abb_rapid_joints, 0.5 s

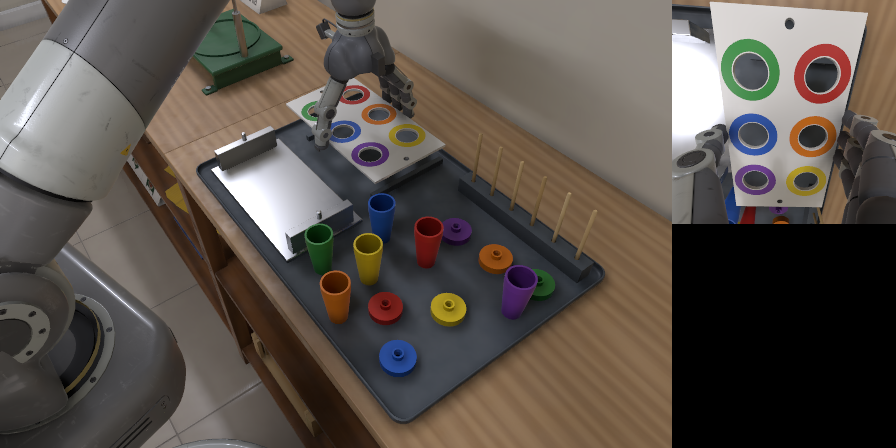R joints 10 49 30 84 -46 62 28, 690 103 89, 2 -1 -100, 96 -28 3, 146, tips 0 -86 177, 30 83 178, 0 83 178, -30 83 178. Torso joints 776. Camera 50 -412 690, 50 47 -73, 63 -77 -6
MoveAbsJ [10.3,49.4,30.2,84.1,-46.4,62.2,28.1], vmax, fine, tool0;
g_MoveTo 145.6;
Set_thumb [0.0,-86.0,176.8];
Set_index [30.3,82.8,178.4];
Set_middle [0.0,82.9,178.4];
Set_ring [-30.3,82.9,178.4];
Set_torso [776.3];

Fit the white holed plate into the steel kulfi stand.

MoveAbsJ [10.6,40.2,31.4,100.8,-43.4,53.6,37.1], vmax, fine, tool0;
g_MoveTo 131.0;
Set_thumb [0.0,-74.9,180.6];
Set_index [30.3,77.0,180.6];
Set_middle [0.0,77.0,180.6];
Set_ring [-30.3,76.1,180.6];
